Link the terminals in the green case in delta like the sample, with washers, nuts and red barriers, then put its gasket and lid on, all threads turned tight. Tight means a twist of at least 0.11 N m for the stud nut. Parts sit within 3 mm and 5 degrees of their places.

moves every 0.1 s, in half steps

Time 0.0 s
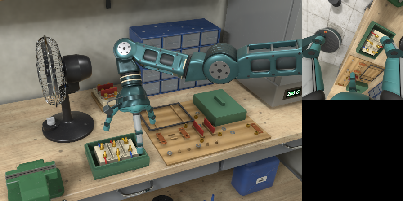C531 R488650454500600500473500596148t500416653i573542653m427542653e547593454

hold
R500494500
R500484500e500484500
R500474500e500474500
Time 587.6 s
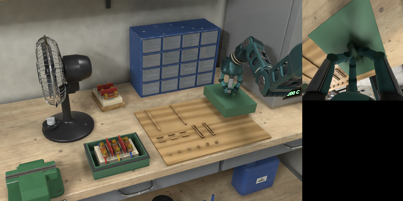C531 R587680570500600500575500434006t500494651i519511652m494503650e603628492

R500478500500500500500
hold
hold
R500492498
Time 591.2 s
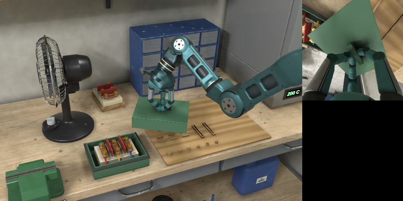C531 R510665510501600502592498538006t500494651i519511652m494503650e567633472

R429494443500472502500
R429494445500474500500
R429494445500474500500
R429492443502472500500
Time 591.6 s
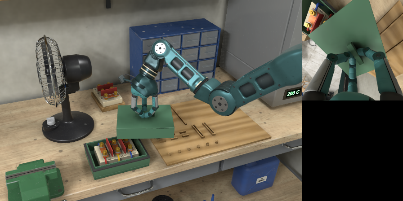C531 R494665499501600502583498555006t500494651i519511652m495503650e558628469

R429492443502472500500
R429494443500472500500
R430496445500474500500
R438498450500476502500
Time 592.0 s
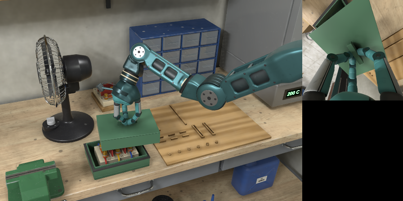C531 R479666487501600502571498571006t500494651i519511652m495503650e548621466

R450502459502480502500
R470506474502486502500
R486508485500492500500
hold
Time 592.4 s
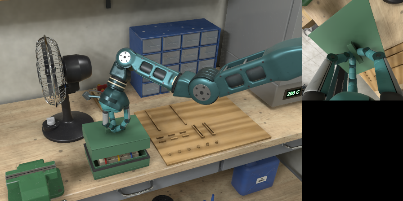C531 R472668481501600503563497578006t500494651i519511652m495503650e542615464

R500496500
hold
hold
R502494498502500502500
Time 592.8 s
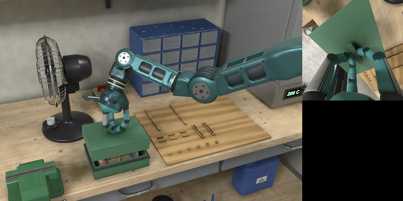C531 R472668481501600502562498578006t500494651i519511652m495503650e541615464

R502494498
hold
hold
hold
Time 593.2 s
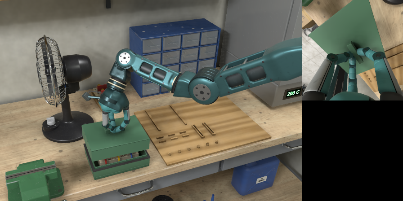C531 R472668481500600503562498578006t500494651i519511652m495503650e542615464

hold
R502492500
hold
hold
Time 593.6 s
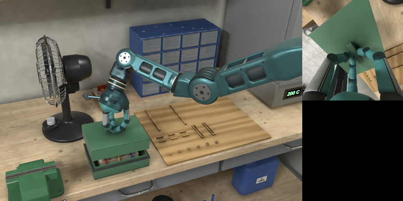C531 R472668481500600503562498578006t500494651i519511652m495503650e542615464

hold
R502504500500500498500
R502514498503500496500
R502524498
R500526498
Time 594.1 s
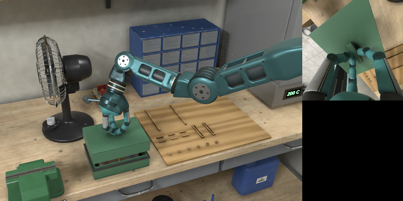C531 R472672481502600504562496578006t500494651i519511652m495503650e541615464

R500522500
R500512500
R502504500
R502502500
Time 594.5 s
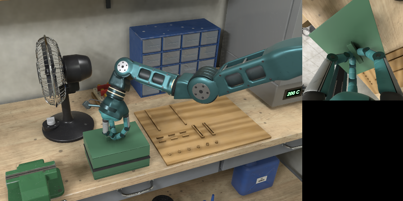C531 R472676481502600504562496578006t500494651i519511652m495503650e541615464

R502502498
R500502498
R500502500
R500502500
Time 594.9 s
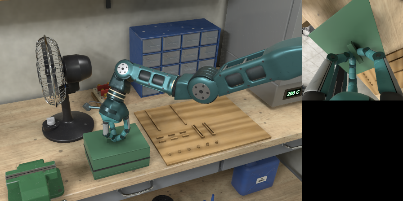C531 R472678481502600504562496578006t500494651i519511652m495503650e541614464

R502502500
R502502500
hold
hold
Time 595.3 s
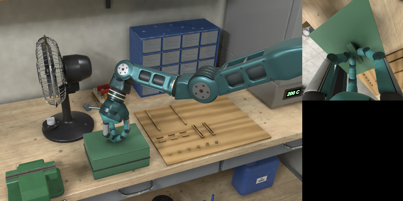C531 R472678481501600504562496578006t500494651i519511652m495503650e541614464

R502508500t500522485i467481477m526485478
Rt500513490i474485484m517490486
Rt500495498i490494495m499501498
Rt500484501i502501499m485509502
Rt500482502i503502500m483510503
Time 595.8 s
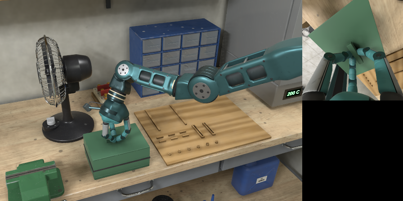C531 R472678481501600504562496578013t500488650i519511652m491505649e541614464

R502504498t500484503i504502501m483510504
Rt500493501m493504502
Rt500496501m499501500
R500500498t500498501i500500499m501499500
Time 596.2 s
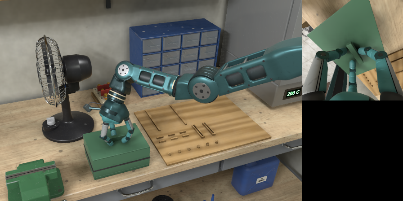C531 R472679481501600504562496578036t500474652i522513653m477513653e541614464

R500492500i499500500
R500482500
R500472500t500501500
R500470500
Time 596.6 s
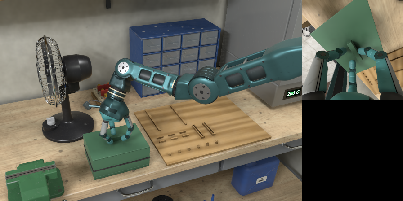C531 R472676481501600504562496578035t500473653i522513653m478513653e541615464

R500474500
R500480500t500501500
hold
hold
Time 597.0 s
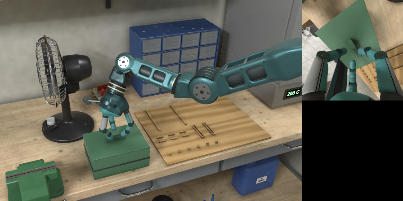C531 R472672481501600504562496578034t500474653i522513653m478513653e541615464

R500500500
hold
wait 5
R498502500
hold
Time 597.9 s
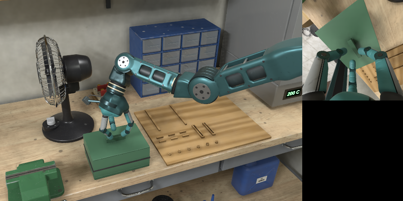C531 R472672481502600504562496578034t500475653i522513653m478513653e541615464

R500500500
hold
R500498500t500498500i502501500m498501500
R503488494t500492500i507504500m493504500
R506474487t500487500i511506500m489506500
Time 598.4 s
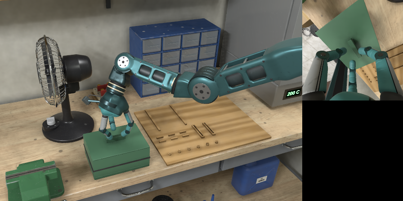C531 R472671481501600504562496578039t500472653i524514653m476514653e541615464

R511454473
R514438466
R514436466
R511448472
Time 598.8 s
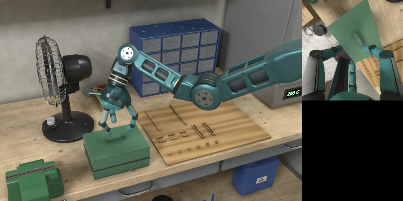C531 R474660475501600504562496578060t500461653i533519653m467519653e543619460

R508464479
R504476489
hold
R500496500
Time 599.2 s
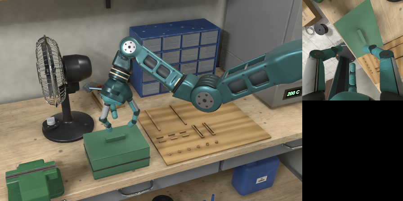C531 R475654472501600504562496578060t500461653i533519653m467519653e543619459

hold
hold
hold
R500500500
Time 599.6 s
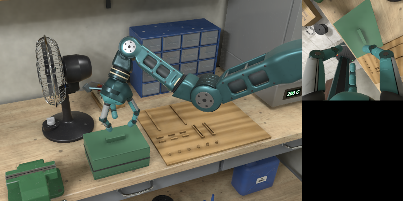C531 R475654472502600504562496578060t500461653i533519653m467519653e542619459

hold
hold
hold
hold
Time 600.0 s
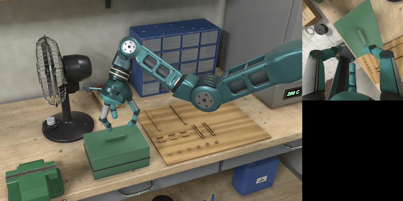C531 R475654472502600504562496578060t500461653i533519653m467519653e542619459

done
